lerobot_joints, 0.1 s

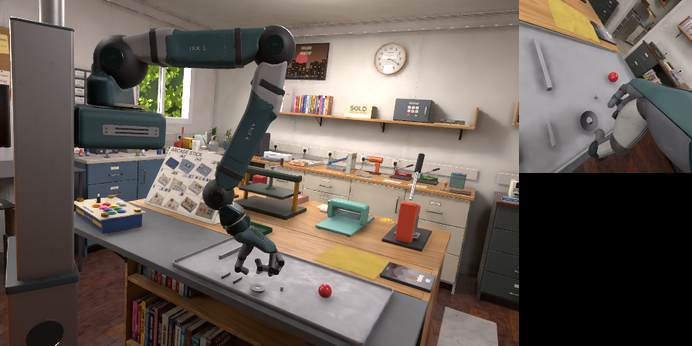R joints 35 74 128 -59 0, 355 -189 51, 0 0 -100, 82 -57 0, 30, tips 16 16 108, 16 78 108, 6 44 74. Torso joints 860. Base. Camera -138 -836 452, 58 80 -16, 82 -57 9
{"j1.pos": 35.1, "j2.pos": 73.8, "j3.pos": 128.3, "j4.pos": -58.8, "j5.pos": 0.0, "grip.pos": 32, "thumb_x.pos": 15.5, "thumb_y.pos": 15.5, "thumb_z.pos": 107.6, "index_x.pos": 16.0, "index_y.pos": 78.1, "index_z.pos": 107.8, "middle_x.pos": 6.2, "middle_y.pos": 43.5, "middle_z.pos": 74.0, "t1.pos": 860.4, "forward.pos": 0.0, "left.pos": 0.0, "turn_left.pos": 0.0}

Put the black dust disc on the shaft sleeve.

{"j1.pos": 34.2, "j2.pos": 76.6, "j3.pos": 125.2, "j4.pos": -58.7, "j5.pos": 0.2, "grip.pos": 32, "thumb_x.pos": 15.4, "thumb_y.pos": 15.3, "thumb_z.pos": 107.6, "index_x.pos": 15.9, "index_y.pos": 78.8, "index_z.pos": 107.9, "middle_x.pos": 6.2, "middle_y.pos": 43.5, "middle_z.pos": 74.2, "t1.pos": 860.4, "forward.pos": 0.0, "left.pos": 0.0, "turn_left.pos": 0.0}
